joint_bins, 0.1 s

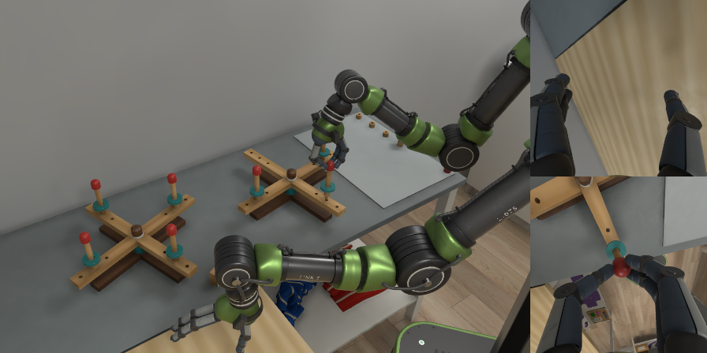R joints -12 16 110 17 -96 155, 542 -103 206, -9 -9 -99, -72 -68 12, 14, tips 0 -14 142, 12 17 146, -12 17 146. L joints 23 34 68 0 -110 0, 673 472 135, 49 20 -85, -78 -33 -53, 126, tips 0 75 145, 12 -74 147, -12 -74 147. Torso joints 657. Base. Camera 398 1017 1033, 22 -76 -62, -96 -29 1

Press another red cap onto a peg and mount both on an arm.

128 128 127 128 129 127 0 128 128 128 128 128 128 128 128 128 128 128 128 128 128 128 255 128 128 128 128 128 128 128 128 128 128 128 128 128
